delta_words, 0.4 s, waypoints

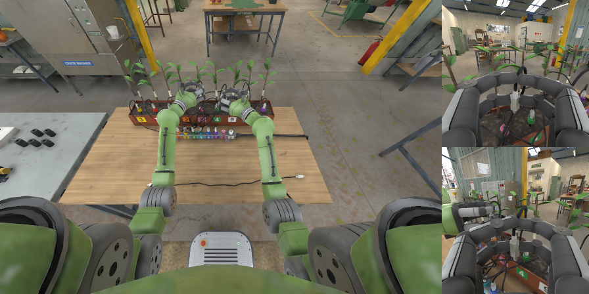R 15 417 588, -58 0 81, 81 0 58, 0, tips 23 -3 130, 18 7 134, -18 10 129, -18 -13 130. L -112 420 657, 40 0 92, 92 0 -40, 0, tips 17 8 129, 18 -5 129, -18 -12 128, -18 12 127. Base. Head 0 55. Camera 1518, 0 82 57, 100 0 0

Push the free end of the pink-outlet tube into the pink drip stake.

R left 5 down 28 near 1 tipaway 0 open 1t495524475i500460454m500463467r500539464 L down 6 away 22t501478482i500533467m500533472r500467473 B500500500
